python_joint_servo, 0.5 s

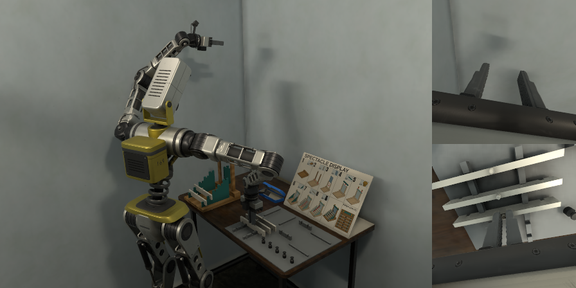R joints 44 82 -92 123 53 -55 76, 244 -339 52, 1 0 -100, -39 -92 0, 8. L joints 135 12 -74 61 -105 64 37, 539 -8 848, 90 -39 -17, -39 -92 0, 48. Torso joints 456. Base. Camera -1162 -1115 1018, 78 53 -33, 55 -84 -6
right.servo_j([0.759, 1.426, -1.613, 2.147, 0.919, -0.964, 1.333])
right.gripper.move(0.008)
left.servo_j([2.363, 0.212, -1.297, 1.057, -1.835, 1.121, 0.646])
left.gripper.move(0.048)
torso.move(0.456)
base.move(0.000, 0.000, 0.000)

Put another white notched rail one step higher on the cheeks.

right.servo_j([0.787, 1.473, -1.583, 2.211, 0.963, -1.012, 1.318])
right.gripper.move(0.000)
left.servo_j([2.363, 0.213, -1.297, 1.058, -1.835, 1.121, 0.646])
